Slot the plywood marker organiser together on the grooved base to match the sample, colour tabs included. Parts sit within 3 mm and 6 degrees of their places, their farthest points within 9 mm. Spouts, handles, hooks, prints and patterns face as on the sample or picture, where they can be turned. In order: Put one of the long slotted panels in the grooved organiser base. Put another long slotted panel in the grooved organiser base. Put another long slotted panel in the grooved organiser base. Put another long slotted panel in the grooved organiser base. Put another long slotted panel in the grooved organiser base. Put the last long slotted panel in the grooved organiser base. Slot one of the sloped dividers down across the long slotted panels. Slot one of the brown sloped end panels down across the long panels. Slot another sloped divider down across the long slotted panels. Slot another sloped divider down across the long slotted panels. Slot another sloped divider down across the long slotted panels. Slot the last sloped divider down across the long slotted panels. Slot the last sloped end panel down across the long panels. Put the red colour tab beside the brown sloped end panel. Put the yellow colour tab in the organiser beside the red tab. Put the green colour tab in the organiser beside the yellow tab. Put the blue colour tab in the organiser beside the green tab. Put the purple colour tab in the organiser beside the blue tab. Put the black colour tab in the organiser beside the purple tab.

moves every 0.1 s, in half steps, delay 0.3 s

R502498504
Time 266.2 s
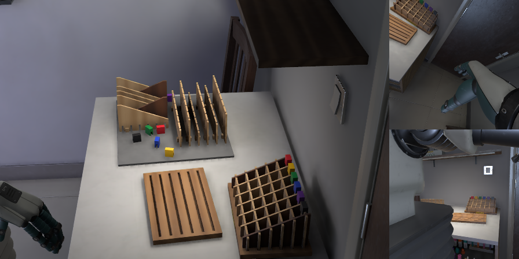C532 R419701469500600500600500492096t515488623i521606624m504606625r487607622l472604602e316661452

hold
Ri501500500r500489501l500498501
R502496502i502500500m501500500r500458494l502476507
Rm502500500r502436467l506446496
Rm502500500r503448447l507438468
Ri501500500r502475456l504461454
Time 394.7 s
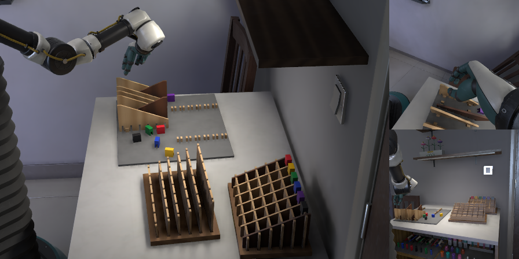C532 R438734721460592501492496600016t515531624i524562625m506562625r490540566l478539559e395688653

R498496500
hold
hold
hold
hold
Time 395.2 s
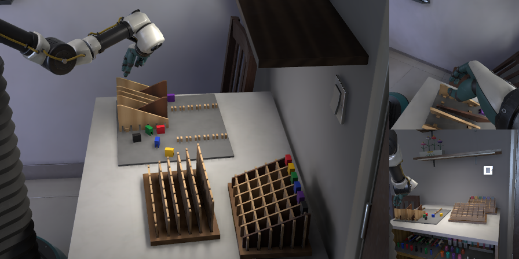C532 R438735721460592501492495600016t515531624i524562625m506562625r490540566l478539559e395688653

hold
hold
R498496502
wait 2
R496496498
R496500498
R498518500500500498500
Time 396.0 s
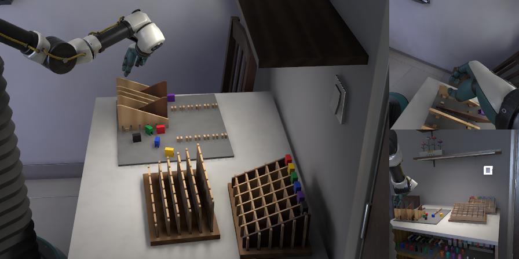C532 R438734721460592501492495600016t515531624i524562625m506562625r490540566l478539559e395687653

R498534502
R498538502
R498532500
R498518500
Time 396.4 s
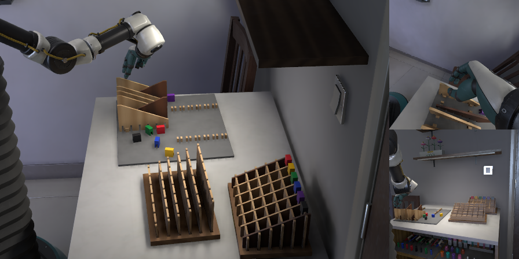C532 R438738721460592501492495600016t515531624i524562625m506562625r490540566l478539559e396687654

hold
hold
hold
Rt500505500i500496500m500496500
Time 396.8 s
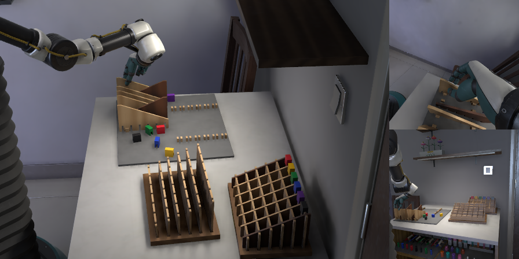C532 R438743721461592501492495600016t515531624i524562625m506562625r490540566l478539559e396685655

R496498500
R498500500i500496500m500496500
Rt500504500i500495500m500496500
R498498500t500504500m500496500
R496500498t500504500i500495500m500495500
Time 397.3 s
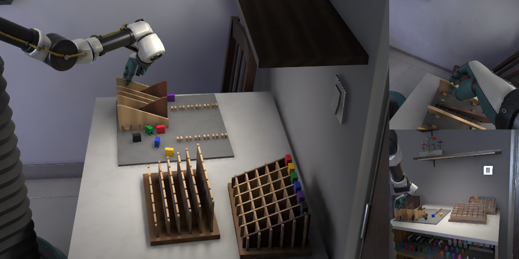C532 R438744721461592501492495600008t515536624i524558625m506558625r490540566l478539559e396685655

Rt500499500i500495500m500495500
R496500498t500504498i499498499m500499499
R496498500t501512496i499496498m499497498r500500498l501501498
R496494500t502519493i498495497m499495496r500500497
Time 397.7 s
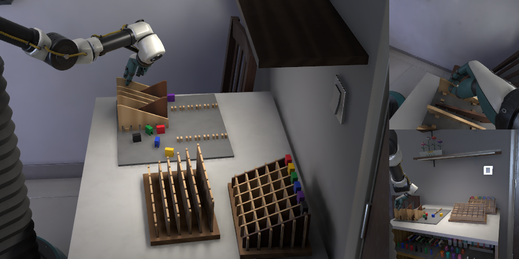C532 R438744721461592501492495600002t515537625i524554626m507555626r490540566l478539559e396685655

R496484500i498493497l501501497
R496474500i498492497m500492496r500500497
R498462500r500500497l500500498
R498454498r500500497l500500498
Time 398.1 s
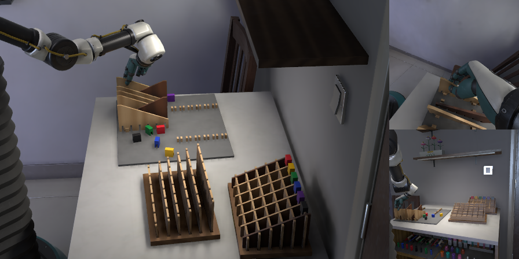C532 R438744721461592501492495600000t515540624i523554625m506555625r490540564l479540557e396686655

R498450498r500500497l500500498
R496454500
R496470500r500501497l500501498
hold
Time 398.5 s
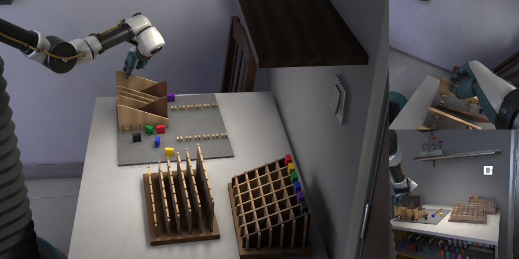C532 R438735721461592501492495600000t515540624i523554625m507555625r490540560l479540554e395687653

hold
Rr500501498l500501498
R498492500
R500468496500502500500
R503442488500508500500r499502499
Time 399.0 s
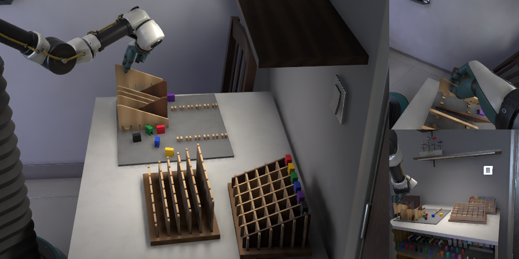C532 R438732721461592501492495600000t515540624i523554625m507555625r490541558l478541552e395688653

R511418476500516500500
R518412463500524500500
R535436438500542500500
R547472416500556500500
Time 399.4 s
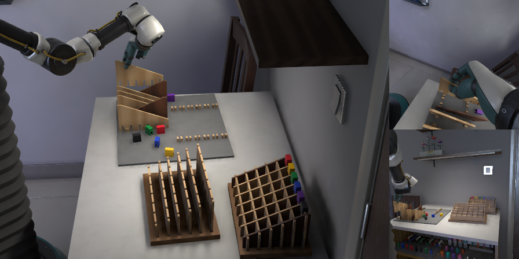C532 R439724720461592503496495600000t515540624i523554625m507555625r490542556l478542551e395690650

R552492402500564500500
R552494402502566500500
R550494402502566500500
R546494402500566502500
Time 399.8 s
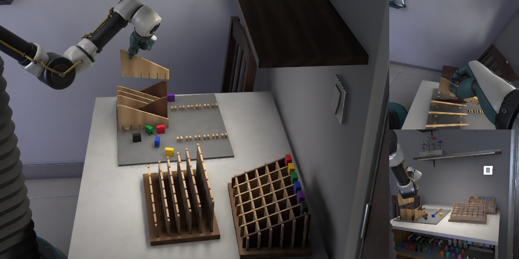C532 R448714706464592515528495596000t515540624i523554625m507555625r490543556l478542551e396697631

R546494402500564502500
R544494400500564500500
R542494400500564500500
R542496402500564500500
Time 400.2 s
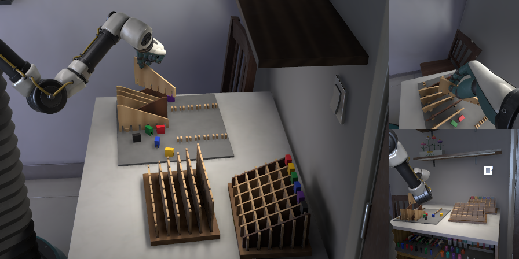C532 R459713685475592531570495571000t515540624i523554625m507555625r490543556l478542551e394700605

R540494402500564500500
R538494402500564500500
R538494400500564500500
R538496400500564500500
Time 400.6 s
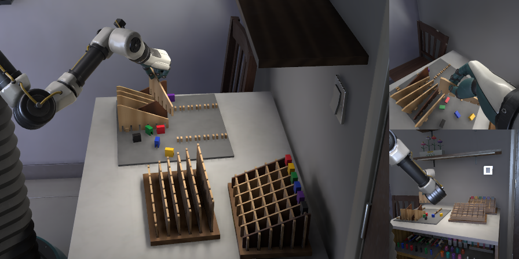C532 R469713664492592539594494533000t515540624i523554625m507555625r490543556l478542551e392694583

R536496400498564500500
R534496400498564500500
R534494400500564500500
R534494400500562500500
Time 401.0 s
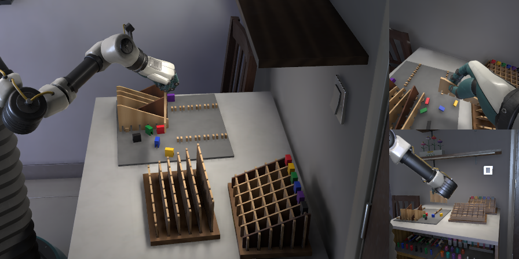C532 R478712643510592539599494487000t515540624i523554625m507555625r490543556l478542551e392684569

R532494401500562500500
R530496399498562500500
R530494401498562500500
R530494399500562500500
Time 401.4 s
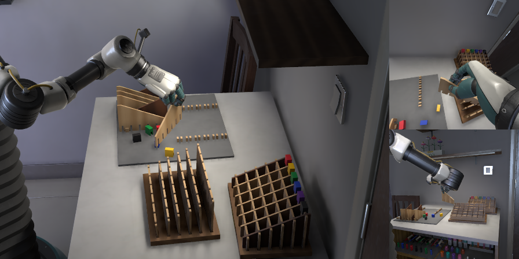C532 R486711621527592530583494445000t515540624i523554625m507555625r490543556l478542551e394675563

R528494401500560502500
R526494401498560502500
R524500403498558500500
R522506411500552500500
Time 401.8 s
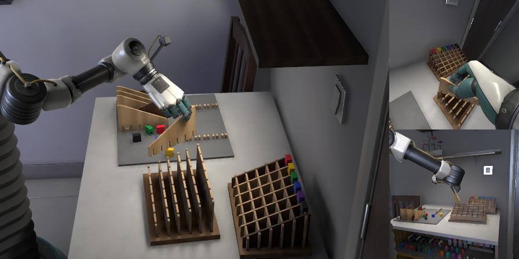C532 R493711599537591516551494414000t515540624i523554625m507555625r490543556l478542551e397674564

R514518441500536500500
R503526474498518500500
R498520494498506500500
R498504500t503515495
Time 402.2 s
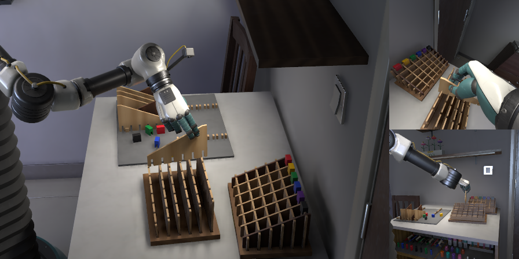C532 R498711578540592501515495401000t515540624i523554625m507555625r490543556l478542551e401678572

hold
hold
hold
hold
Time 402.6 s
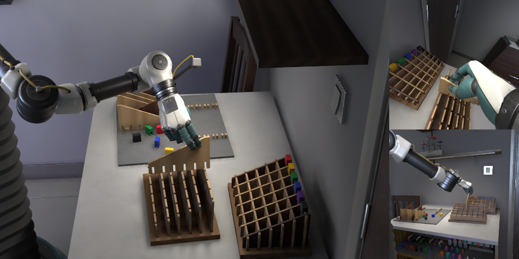C532 R498715576540592498510494401000t515539624i523554625m507555625r490543556l478542551e400680575

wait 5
R498496502
hold
hold
hold
R496496500500498502500
R492494500
R492494500500498502500
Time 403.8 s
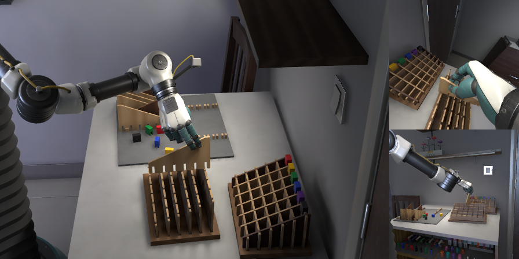C532 R499715576540592498510494401000t516540624i523554625m507555625r490543556l478542551e400681575

hold
hold
hold
hold
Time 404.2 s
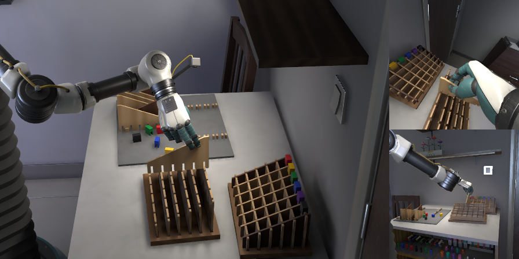C532 R498715576538592499511494401000t516540624i523554625m507555625r490543556l478542551e400679573

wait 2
R498498500
R498502500
R498506500
R496508500
R496508500
R498508502
R498508502
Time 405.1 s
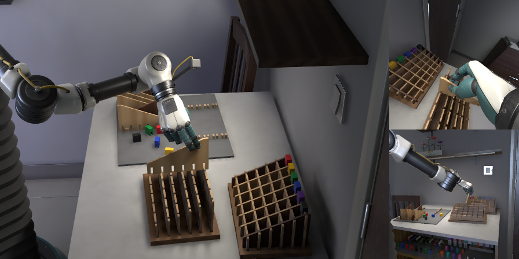C532 R498717576538592499511494401000t516540624i523554625m507555625r490543556l478542551e400680574

R498508502
R498510500t501514495m498491496
R498510500
R498510502
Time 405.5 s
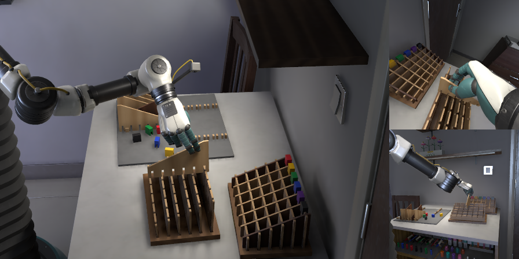C532 R498719576538592499511494401000t516540624i523554625m507555625r490543556l478542551e399682575

R498510502
R498510502
R498510500
R498510500
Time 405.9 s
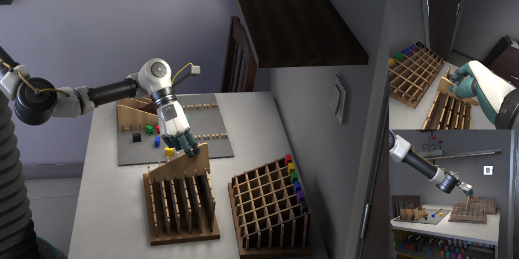C532 R498721576538592499511494401000t515539624i523554625m505555625r490543556l478542551e399683576

R498510502
R498508502
hold
hold
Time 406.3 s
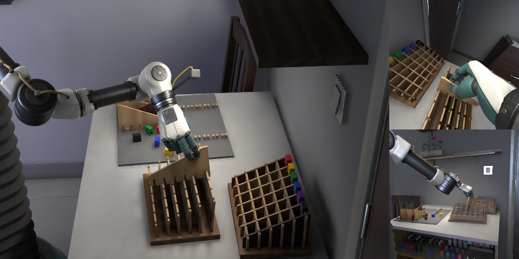C532 R498724576538592499511494401000t515539624i523554625m505554625r490543556l478542551e398684577

hold
R498500500
R498504502
R498508502
R498510500
